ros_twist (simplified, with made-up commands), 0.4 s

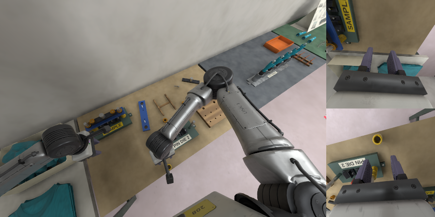R 247 -43 131, -20 -1 -98, -7 100 0, 48. L 400 221 197, 0 0 -100, -100 -1 0, 38. Base. Head -24 62. Camera 218 -26 700, 42 -19 -89, -41 -91 0

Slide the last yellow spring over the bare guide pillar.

right_twist: {linear: {x: -0.096, y: -0.013, z: -0.069}, angular: {x: -0.01, y: 0.05, z: 0.68}}
right_gripper: {position: 0.048}
left_twist: {linear: {x: 0.000, y: 0.001, z: -0.005}, angular: {x: 0.00, y: 0.00, z: -0.02}}
left_gripper: {position: 0.038}
cmd_vel: {linear: {x: 0.000, y: 0.000}, angular: {z: 0.000}}
head: {pan: 0.00, tilt: 0.00}
